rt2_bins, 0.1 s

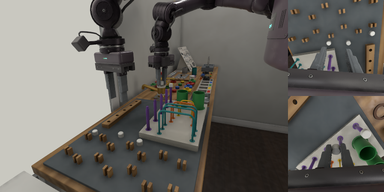R 486 -135 156, 1 -1 -100, -58 -81 0, 19. L 502 176 191, 0 0 -100, 97 -25 0, 40. Base. Camera 249 496 327, 44 -83 -33, -89 -45 -5

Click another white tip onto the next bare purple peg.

0 123 129 126 128 129 121 255 128 128 128 128 128 128 161 128 128 128
